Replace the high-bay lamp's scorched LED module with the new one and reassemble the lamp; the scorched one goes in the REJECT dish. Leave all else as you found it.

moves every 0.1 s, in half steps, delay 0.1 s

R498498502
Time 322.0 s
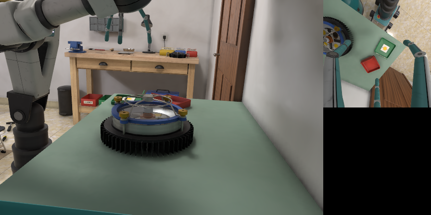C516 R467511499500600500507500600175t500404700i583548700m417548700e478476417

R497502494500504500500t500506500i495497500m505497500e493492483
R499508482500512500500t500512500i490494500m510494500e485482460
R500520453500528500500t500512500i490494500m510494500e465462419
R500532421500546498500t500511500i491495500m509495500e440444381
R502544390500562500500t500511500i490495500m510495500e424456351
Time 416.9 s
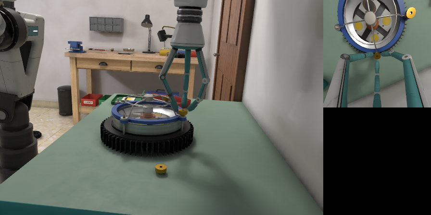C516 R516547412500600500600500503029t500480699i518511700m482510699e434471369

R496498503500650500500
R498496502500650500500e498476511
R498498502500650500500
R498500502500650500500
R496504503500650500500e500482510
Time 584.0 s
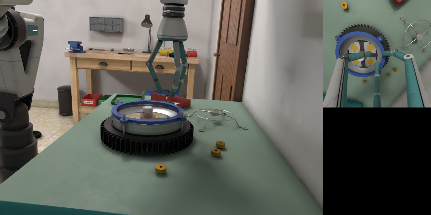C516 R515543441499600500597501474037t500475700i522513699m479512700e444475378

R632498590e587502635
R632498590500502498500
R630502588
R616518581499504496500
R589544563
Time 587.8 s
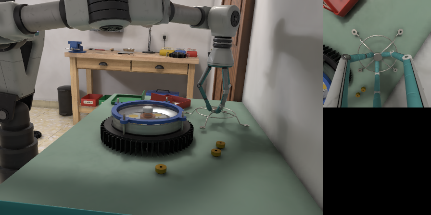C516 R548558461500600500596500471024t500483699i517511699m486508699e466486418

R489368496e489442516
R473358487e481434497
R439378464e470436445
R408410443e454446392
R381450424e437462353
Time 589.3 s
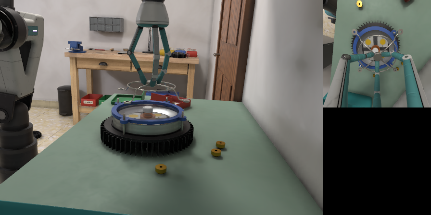C516 R492538425500600500596500472024t500483699i517511699m486508699e427474362

hold
hold
R496498503
hold
Rt500519494i475483488m524486489
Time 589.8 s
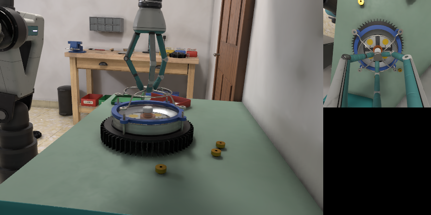C516 R492539425500600500596500472024t500483699i517511699m486508699e427475361

hold
R498496502
R498496502500498500500
R500496502
R500500502
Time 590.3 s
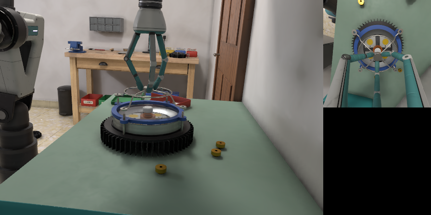C516 R492539425500600500596500473024t500482699i517511699m486508699e427475361

R500506502
R498510502
R498512502
R496512503500500498500
R498512502
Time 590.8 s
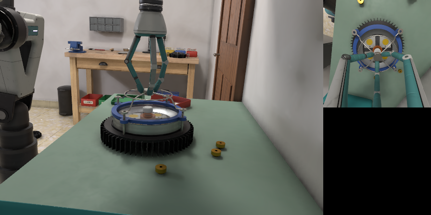C516 R492542425500600500596500473024t500482699i517511699m485508699e427476361

R496512503
R498510502
R498510502e498500498
R498510502
R498508502
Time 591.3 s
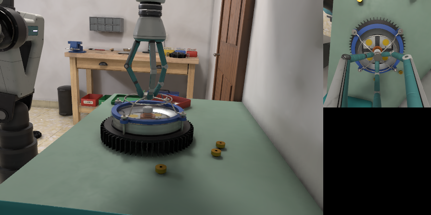C516 R492544425500600500596500473024t500482699i517511699m485508699e427477361

R498504502
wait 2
Rt500509497i487492495m512493495
R498500502500498500500t500499500i500500501m500500501
Ri501500500m499500500
Rt500499500i501500500m499501500
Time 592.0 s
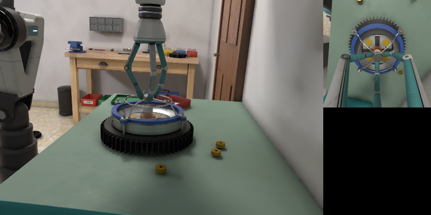C516 R492545425500600500596500473027t500480699i519512699m484509699e427477361

Rt500499500i501500500m499501500
Rt500498500i502501500m498501500
Rt500497500i503501500m497502500
R496496503t500497500
Rt500499500
hold
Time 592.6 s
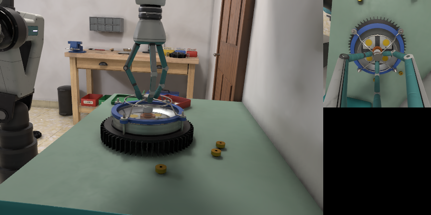C516 R492545425500600500596500474035t500477699i522514699m481511699e427477361

R496496503
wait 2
R497476505500492500500
R494460509500480500500i498498500m499500500
R475452539500446500500t500502499i497497499m503498499
R452462572498410500500t500507498i491494497m509495497
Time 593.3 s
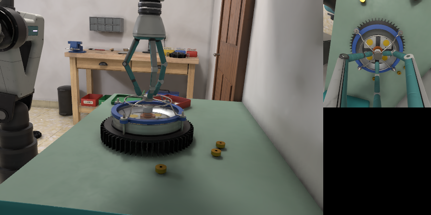C516 R490540428500600500600500491031t500478698i520511699m482510699e427476361

R430480606498382500500t500499501i500500501m499501501e527488526
R417496627498370500500e537488534
R409506638500368500500i504502502e547488546
R408512641500366500500m498501500e554492553
R412526632500362502500
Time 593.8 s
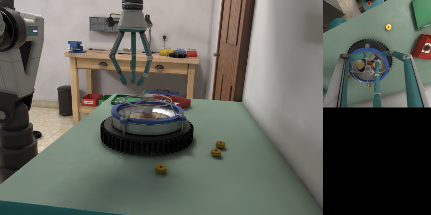C516 R475539451501600499574500567034t500477700i520511700m480512700e435472370

R422544618500358502500
R441576588500358502500
R460598560500366502500e550570530
R477598533502392502500e530568509
R488580514502422500500e516558501
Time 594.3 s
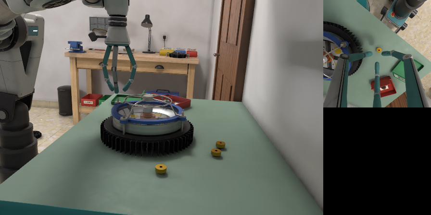C516 R464555469500600499486501599034t500477700i520511700m480512699e448481380

R495546505502456500500
hold
hold
R498500502500498500500
hold
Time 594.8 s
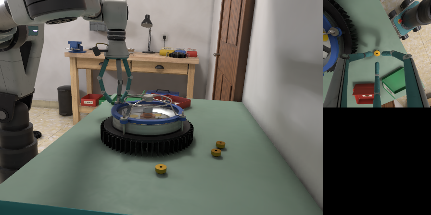C516 R463561470500600500467500594034t500477700i520511700m480512699e449486379

hold
hold
hold
hold
R500500502
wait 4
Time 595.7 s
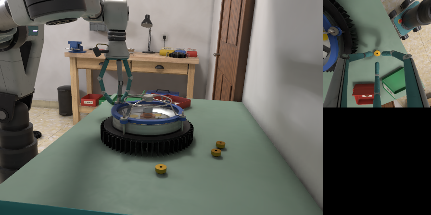C516 R463561470500600500467500594034t500477700i520511700m480512699e449486379

R498512502
R498528502
R498542502
R498544502500500498500
R498538502
R496530503
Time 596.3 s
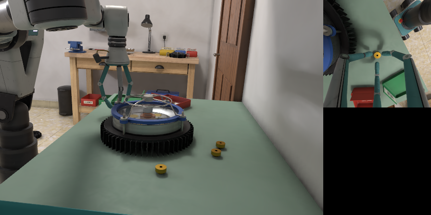C516 R464568470500600500467500594034t500477700i520511700m480512699e450491379

hold
hold
R498500502
Rt500503500i497499500m502499500
Rt500506500i495497500m507496500
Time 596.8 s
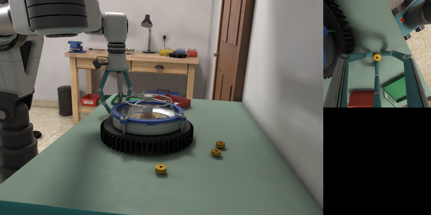C516 R463571470500600500467500594033t500477700i520511700m480512699e450492379

Ri495497500m504498500
Rt500506500i495497500m504497500
Rt500502499i498499499m501499499
Rt500506498i492496497m508496497
Rt500509496i487492495m513493495
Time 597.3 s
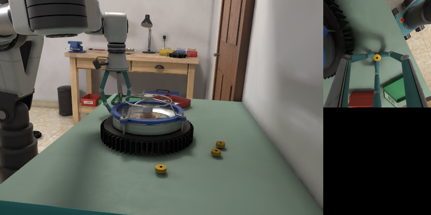C516 R464571470500600500467500594021t500484699i515509699m485509699e450492379

Rt500511496i486491494m515492495
Rt500510497i486492495
hold
Rm514491495
hold
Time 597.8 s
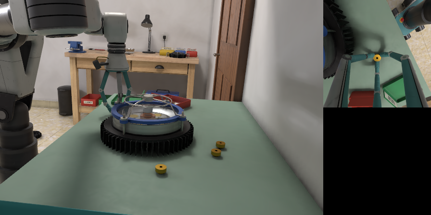C516 R464571470500600500467500594019t500485699i514508699m486508699e450492379

hold
R498480502498494500500
R498460502498480500500
R500430498500444500500e486462492
R501410492500408500500
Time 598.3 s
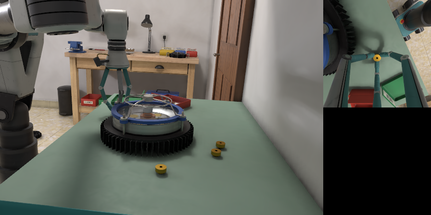C516 R464566470500600500457500590019t500485699i514508699m486508699e450489380

R504400475500378500500
R505404458498364500500t500510497i486493495m516492494
R509416437498360500500t500512496i484492493m518490493
R514426418498358500500t500513496i481491493m520489492e446504437
R517436403498358500500t500514495i480490492m521488491e436510428
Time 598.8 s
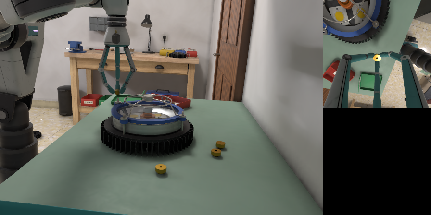C516 R466546458500600500400500509018t500485698i513508699m486508699e442485372

R518446395498356500500i481490492
R517468403498356500500
R514492418498362500500
R510518445498384500500e465542462
R505532471498414500500e477534476
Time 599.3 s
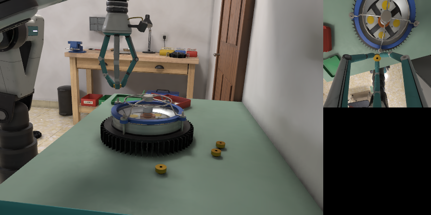C516 R469542441500600500430500429018t500485698i513508699m486508699e431491360

R501530492498448498500
Rt500510497i484492494m518490493
Rt500508498i487494495m515492494
hold
hold
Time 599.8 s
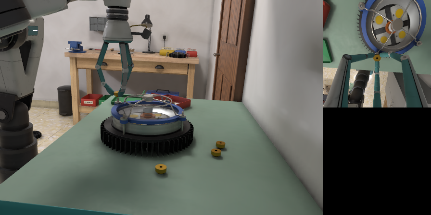C516 R469546439501600499448500415019t500485699i513508699m486508699e431494359

hold
R498502502500500502500
R498506502
R498510502
R498512502
R496512503
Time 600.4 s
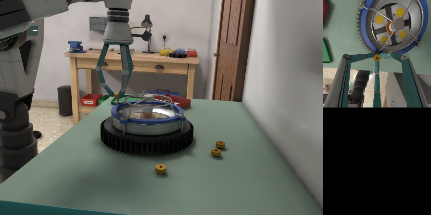C516 R469548439500600500448500415019t500485699i513508699m486508699e431495359

R496510503
R498506502
hold
Rt500511497i484493495m517491494
Rt500512496i482492494m519490493
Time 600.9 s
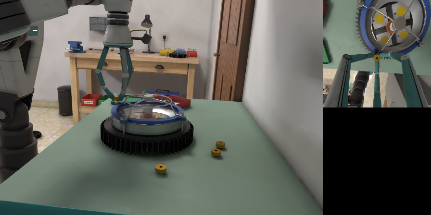C516 R469549439500600500448500415018t500485698i513508699m486508698e431496359

Rt500514495i480491492m521488491
hold
R498500502500526500500
R498500500500570500500
R498502500500610500500e488490492
R496500501500634500500
R496500501500642500500
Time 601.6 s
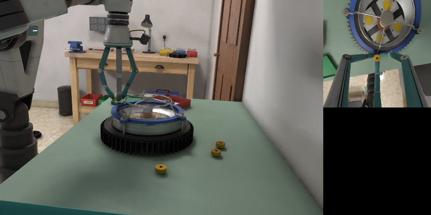C516 R469549439500600500409500459018t500485698i513507699m486508698e430494359

R496500501500644500500
R496502501500646500500e489488494
R496502501500646500500
R496500503500646500500
R496500503500644500500e491488496
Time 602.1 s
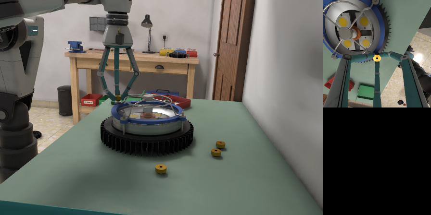C516 R469550439500600500418500557018t500485698i513507699m486508698e429491358

R496500503500644502500
R496500503500646502500e489484494
R496502503500646502500
R496502503500646500500i480493493
R496500503498646500500e493486497
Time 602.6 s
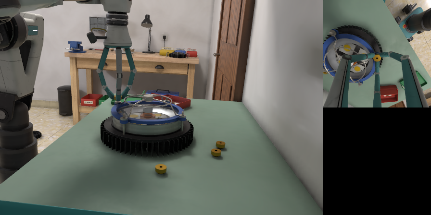C516 R469550439500600500496500600018t500485698i513507699m486509698e428488358

R496500503500646500500
R497500505500646502500
R499500504500644502500e493484495
R499500504500644502500
R499502504500646500500
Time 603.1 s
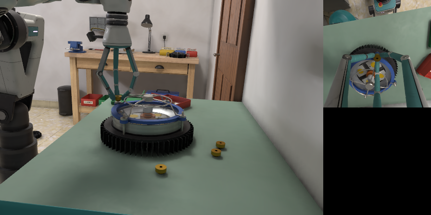C516 R469550439500600500584500555018t500486698i513508699m486509698e427484358

R498502502500646500500e491488497
R498500502500646500500
R498500502500646502500e492484499
R498500502500646502500
R498502502500646502500t499512496m521487491
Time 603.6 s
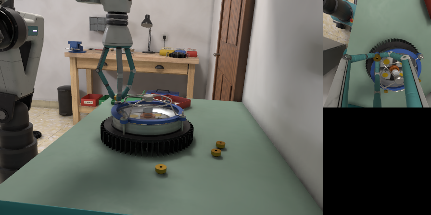C516 R469550440500600500584501446018t500486698i513508699m486509698e426481359

R498500502500644500500e492486499
R498500502500620500500
R498500502500576500500
hold
hold
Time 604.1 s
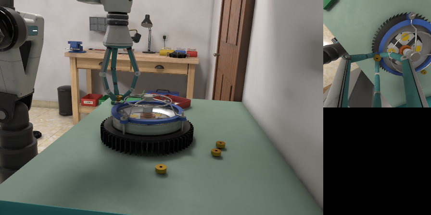C516 R469550440500600500536500407018t500486698i513508699m486509698e425478359

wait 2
Rt500509498i484494495m516490494
Rt500503499i495498498m505497498
Rt500499500i501500500m499500500
Rt500499500i501501500m499501500
Rt500498500i501501500m499501500
hold
R498498502498498500500
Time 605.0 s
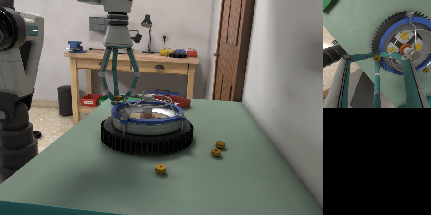C516 R469550440500600501535501407024t500483698i516509699m484510699e425478359

R496490501498482500500
R496480501500458500500
R496476501500420500500e493502493
R498478500500388500500e497506496
R498486502500368500500i501500500e499510496
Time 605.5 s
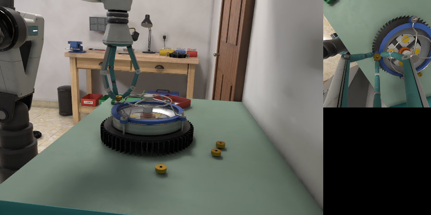C516 R469547439500600500567500426024t500482698i516510699m484510699e425478359

R498492502500360500500t500499500i502501500m499500500
R498494502500358500500t500498501m498500501
R498496502500356498500t500498501
R498498502500356500500t500498501e506522497
R498498502500356500500
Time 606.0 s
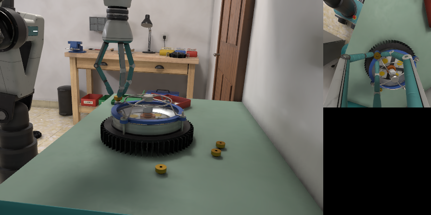C516 R469546439500600500600500508028t500480699i518510699m482510699e426482359

R498498502500356500500
R496498503500356500500e501518496
R498498502500356500500
R498498502500356500500
R498498502500356498500
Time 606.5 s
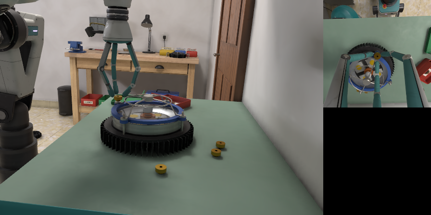C516 R469546439499600500544500590028t500479700i518510699m482510700e428485359

R498498502500356498500e502520498
R498498502500356498500
R496496503500356500500
R496498503500356500500
R498498502500356500500e502516500
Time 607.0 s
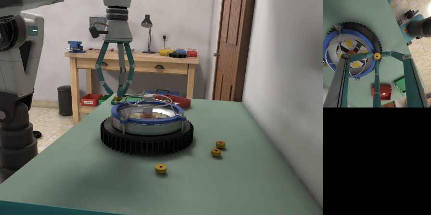C516 R469546439500600500445500584028t500479700i518510699m482510700e429490359

R498498502500356500500
R498498502500356498500
R498498502500356498500
R498498502500356498500e502520500
R498502502500356500500
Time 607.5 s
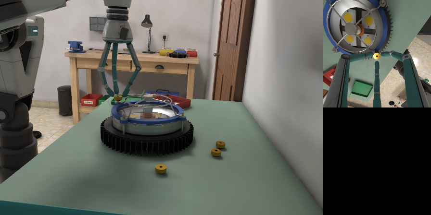C516 R469546439500600500400500496028t500479700i518510699m482510700e430493359

R498506502500356500500
R498514502500356500500e499526496
R498516502500364498500t500503500i499499501m503499500e497524496
R496512503500402498500t500506500i497498501m505498500
Ri496498500
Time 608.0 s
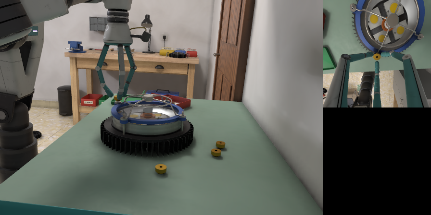C516 R469549439500600500451500413026t500481700i517510700m484509700e431498359

R498500502500482500500t500501500i495497500m504498500
Rt500507497i493495497m507496497
Rt500513495i486491494m514492494
R498498502500508500500t500518493i480488491m520488491
R496498503500548500500t500517494
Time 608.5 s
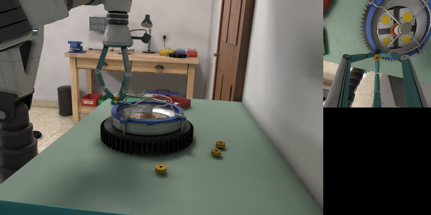C516 R469549439500600500464500407019t500484699i514508699m486508699e431498359

R496498501500592500500
R496498501500628500500e488488492
R496498501500642500500i479491492m519487492
R496498503500648500500
R496498503500648500500e491486496
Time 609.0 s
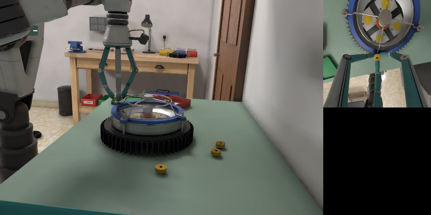C516 R469549439500600500411500454018t500485699i514507699m487508699e430496359

R496498503500650502500
R496498503500648502500
R496498503500650502500t500516495m518486492e491482497
R496498503498648500500
R496496503498648500500
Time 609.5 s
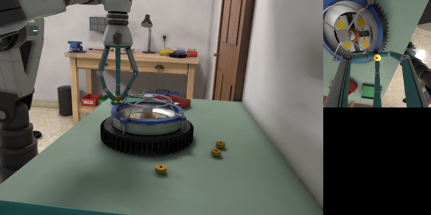C516 R469549439500600501417499556018t500485699i514507699m487508699e429492358

R496498503500648500500t500511497i486495495m513490495
R498498502500650500500e489484494
R498498502500650500500
R498498502500650500500i487494495m514490494
R498498502500648500500
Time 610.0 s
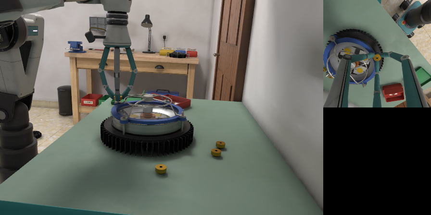C516 R469549439500600500509500600019t500485699i513508699m486508699e428489358

R498498502500648500500e489482494
R498498502500648500500
R498498502500648500500
R498498502500650500500
R498498502500650500500e491486497
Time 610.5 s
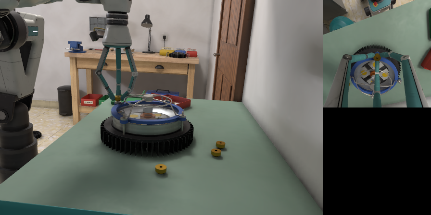C516 R469549439500600500591500540019t500485699i514509699m486508699e427485359

R498498502500650500500
R498498502500648500500
R498498500500648500500
R498498500500648500500e489484498
R498498500500642500500
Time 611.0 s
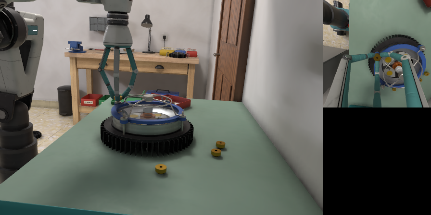C516 R469549439499600500573500431019t500485699i514508699m487508699e426482359

R496498503500602500500t500512496i483493494m515489493
R496498503500556500500t500514495i481492493m518487492
Rt500516495i479490492m520486491
hold
hold
